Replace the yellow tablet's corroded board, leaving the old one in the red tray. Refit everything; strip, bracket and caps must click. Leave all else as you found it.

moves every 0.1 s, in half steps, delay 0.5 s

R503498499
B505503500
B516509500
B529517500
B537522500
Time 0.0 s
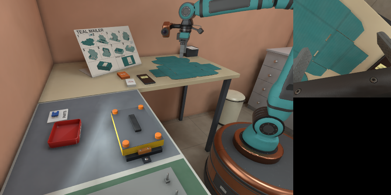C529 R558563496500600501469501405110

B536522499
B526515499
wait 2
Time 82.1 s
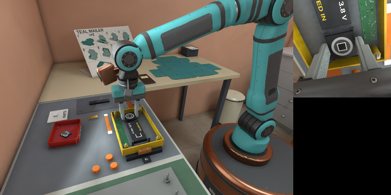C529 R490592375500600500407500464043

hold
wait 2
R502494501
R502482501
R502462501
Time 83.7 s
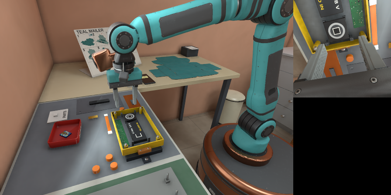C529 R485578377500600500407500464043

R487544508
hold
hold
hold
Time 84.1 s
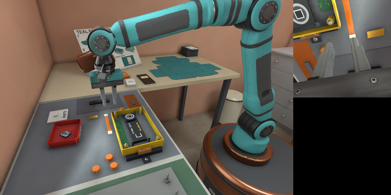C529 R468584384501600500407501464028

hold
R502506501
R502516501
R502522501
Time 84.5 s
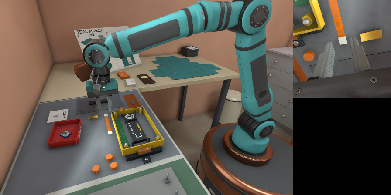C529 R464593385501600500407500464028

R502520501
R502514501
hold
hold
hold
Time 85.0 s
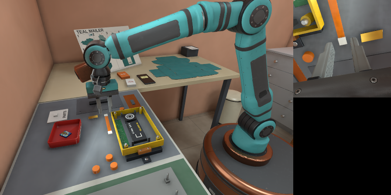C529 R464594385500600500407500464028

R502498501500500500472
hold
hold
hold
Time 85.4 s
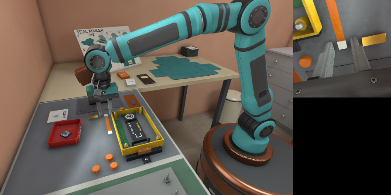C529 R464597385500600500407500464028

hold
hold
R504470501
R506440500
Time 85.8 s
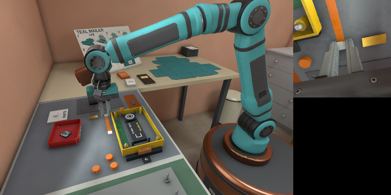C529 R464598385500600500407500464013

R514404496
R526386492
R548392482500498500500
R572414473500496500500
R594454464
R606494459
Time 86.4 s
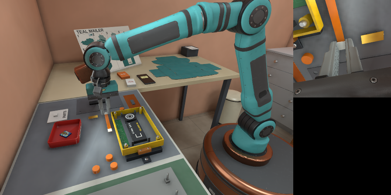C529 R464593385500600500407500464013

R601532462500502500500
R587554468500504500500
R560562478
R538558487
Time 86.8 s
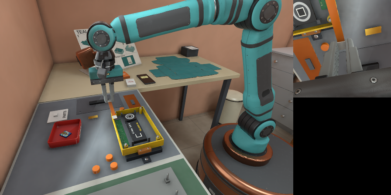C529 R470579383500600500407500464013

R519538494
R509518497
hold
R504498501
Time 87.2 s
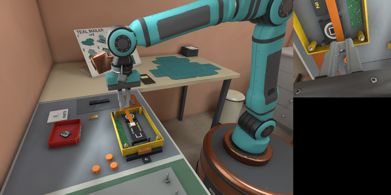C529 R486582377500600500407500464013

hold
hold
R502498501
R502500501
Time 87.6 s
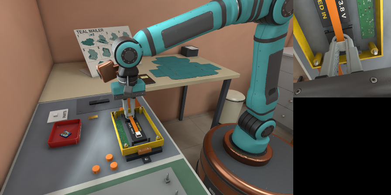C529 R490589375500600500407500464013

R502504501
R502506501
hold
R502502501
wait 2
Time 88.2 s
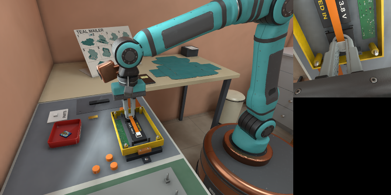C529 R490589375500600500407500464013

hold
R501498503500500500515
hold
hold
hold
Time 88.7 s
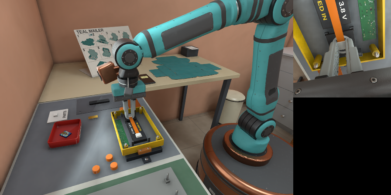C529 R490590375500600500407500464013

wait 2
R513492473
R523486444
R533488420
R534492416
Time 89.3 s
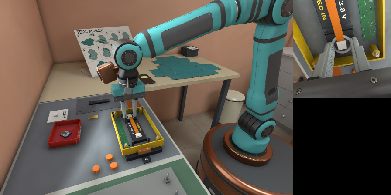C529 R490590375500600500407500464028

R527496439
R516498465
hold
R503498497500500500472
hold
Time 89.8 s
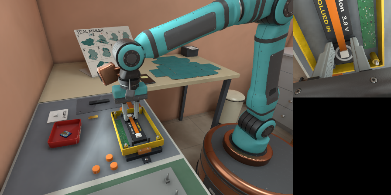C529 R492589369500600500407500464028

hold
hold
hold
R504502501
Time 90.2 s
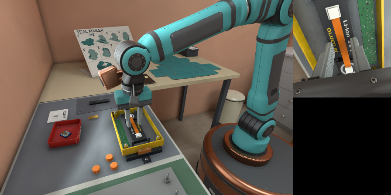C529 R495589361500600500407500464028

R504508501
R504514501
R501516503
hold
hold
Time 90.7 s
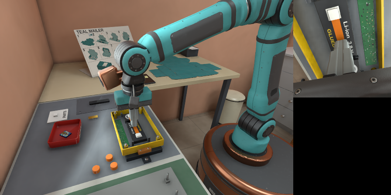C529 R495589361500600500407500464000

hold
R499480502
R492452506
R457446522
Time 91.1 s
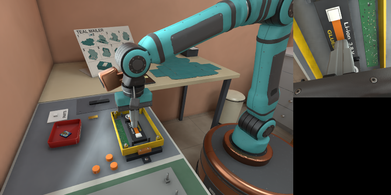C529 R495591361500600500407500464000

R421456541
R387480555
R372496563
R369502564
R370508566
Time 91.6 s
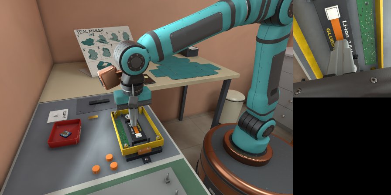C529 R494588361500600500407500464000

R376520562
R386532557499500502540
R414542543499500502540
R441546531499500502538
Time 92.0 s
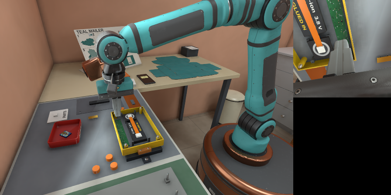C529 R480584368501600500407501464000

R469534517
hold
hold
hold
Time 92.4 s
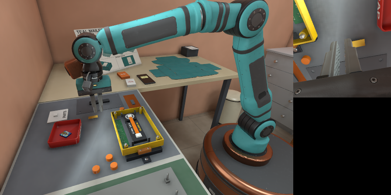C529 R458588378501600500407501464021

hold
R504508501
R504518501
R504522501
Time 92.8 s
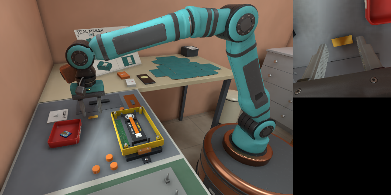C529 R452593381500600500407500464048

R502520501
R502512501
R502506501
hold
hold
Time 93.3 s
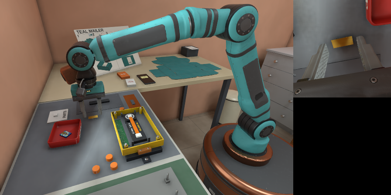C529 R452595381500600500407500464048

R502498501500500500460
R502498501500500500460
R502498501500500500460
hold
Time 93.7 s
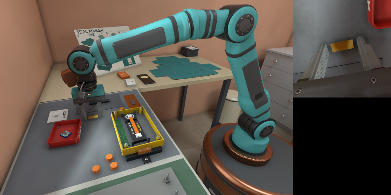C529 R452598381500600500407500464048

hold
hold
hold
hold
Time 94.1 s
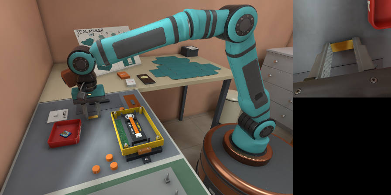C529 R452598381500600500407500464035

R506470500
R515446499
R544424496
R575422491
R602436485
R618450480
R625466480
R626478481
R620494483
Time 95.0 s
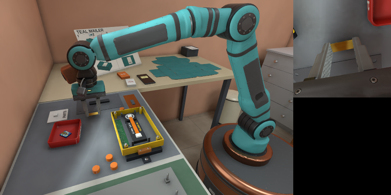C529 R454592381500600500407500464035

R604510484
R575528489
R547538492
R522532497
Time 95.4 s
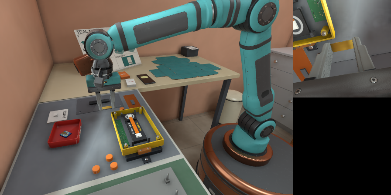C529 R470584378500600500407500464035

hold
hold
hold
hold
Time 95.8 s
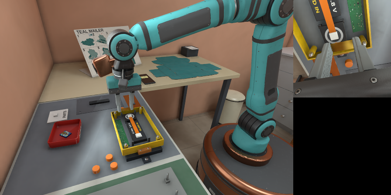C529 R487584376500600500407500464035

R502498501
R502502501
R502504501
R502506501
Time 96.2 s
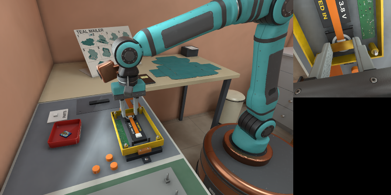C529 R490589375500600500407500464035

R502504501
hold
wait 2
R501498503500500500510
R501498503500500500509
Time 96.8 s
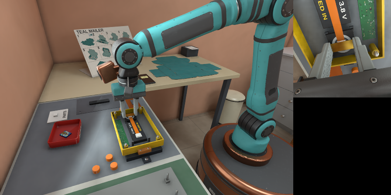C529 R490590375500600500407500464035

hold
hold
R504492501
R504484501
R502482501
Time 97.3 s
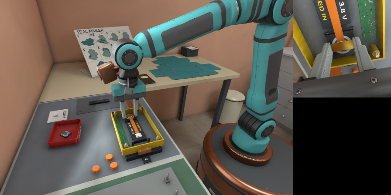C529 R490590375500600500407500464036

R502484501
R502492501
hold
R504498501500500500460
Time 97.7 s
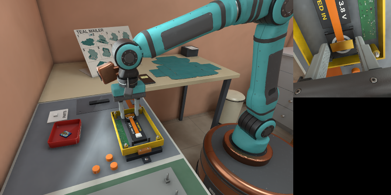C529 R490590375500600500407500464044

R502496501500500500460
R502496501500500500466
hold
R504498501
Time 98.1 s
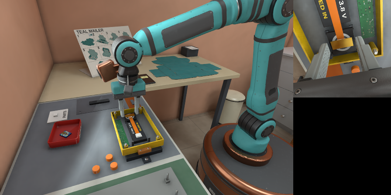C529 R490588375500600500407500464044

R504506501
R504514501
R502524501
R502528501
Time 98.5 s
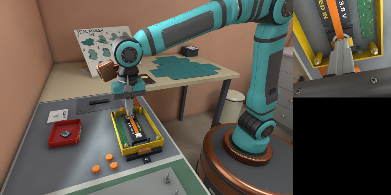C529 R490588375500600500407500464000

R500526500
hold
hold
hold
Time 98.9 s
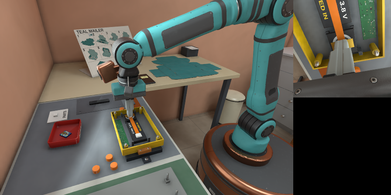C529 R490590375500600500407500464000

R502492501
R501462509
R499450546
R501450591499500502530
R503474630
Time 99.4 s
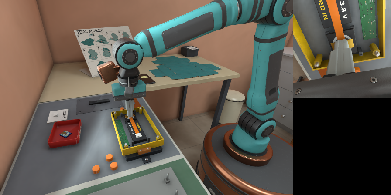C529 R490590375500600500407500464000

R502500646
R501522644
R499534635
R501544606
